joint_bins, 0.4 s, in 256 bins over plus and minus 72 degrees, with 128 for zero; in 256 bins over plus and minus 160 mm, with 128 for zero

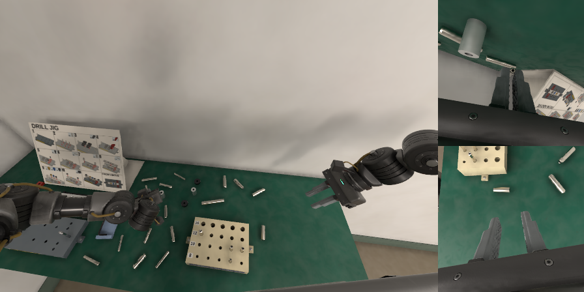R joints 90 81 -107 127 -52 15 -133, 351 -331 209, 0 58 -82, 100 0 0, 30. L joints 58 39 -110 111 -20 -88 -39, 508 278 50, 73 30 -62, -40 92 -2, 7. Torso joints 849. Base. Camera 131 -7 725, 68 -5 -73, -8 -100 0

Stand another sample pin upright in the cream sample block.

128 128 128 127 128 128 127 69 88 129 181 157 170 115 71 0 128 128 128 128
